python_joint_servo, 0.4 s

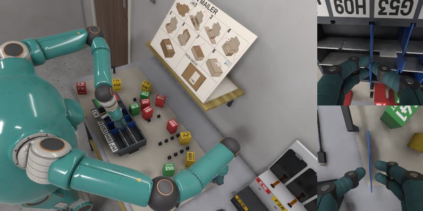R joints 75 65 -64 61 88 -84 -70, 565 -433 84, 0 -1 -100, 14 99 -1, 15, tips 0 -16 145, 12 16 147, -12 15 147. L joints 96 32 -87 122 -116 79 -158, 350 -23 81, 27 -9 -96, 4 100 -8, 0, tips 0 8 144, 12 -7 146, -12 -6 146. Torso joints 472. Base. Camera 92 -623 990, 40 52 -76, 85 -51 10
right.servo_j([1.314, 1.132, -1.120, 1.062, 1.543, -1.463, -1.229])
right.gripper.move(0.015)
right.move_thumb(0.000, -0.016, 0.145)
right.move_index(0.012, 0.016, 0.147)
right.move_middle(-0.012, 0.015, 0.147)
left.servo_j([1.680, 0.566, -1.527, 2.133, -2.020, 1.377, -2.753])
left.gripper.move(0.000)
left.move_thumb(0.000, 0.008, 0.144)
left.move_index(0.012, -0.007, 0.146)
left.move_middle(-0.012, -0.006, 0.146)
torso.move(0.472)
base.move(0.000, 0.000, 0.000)

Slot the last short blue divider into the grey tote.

right.servo_j([1.290, 1.114, -1.121, 1.046, 1.534, -1.435, -1.235])
right.gripper.move(0.002)
right.move_thumb(0.000, -0.009, 0.145)
right.move_index(0.012, 0.008, 0.147)
right.move_middle(-0.012, 0.009, 0.147)
left.servo_j([1.666, 0.558, -1.541, 2.125, -2.044, 1.369, -2.749])
left.move_thumb(0.000, 0.003, 0.142)
left.move_index(0.012, -0.002, 0.144)
left.move_middle(-0.012, -0.001, 0.144)
